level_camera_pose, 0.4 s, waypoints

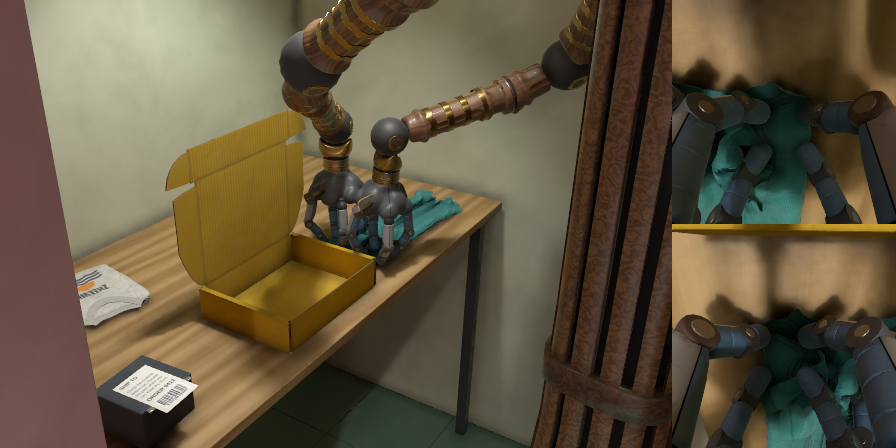R 90 804 1527, -7 100 5, -19 -6 98, 44, tips 0 -31 179, 32 0 179, 0 32 179, -32 0 179. L -2 810 1606, 2 100 -1, -98 2 -19, 44, tips 0 32 179, 32 0 179, 1 -31 178, -32 0 179. Base. Camera 829, 0 43 90, 100 1 0
R522701632493600505481494598044t500500500i500500500m500500500r500500500 L499702651502600499402502481044t500500500i500500500m500500500r500500500 B500500500

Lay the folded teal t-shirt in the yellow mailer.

R522701632492600505481493598045m500501500r501500499 L499703651502600499402501481045t500501500i501500500m500499501
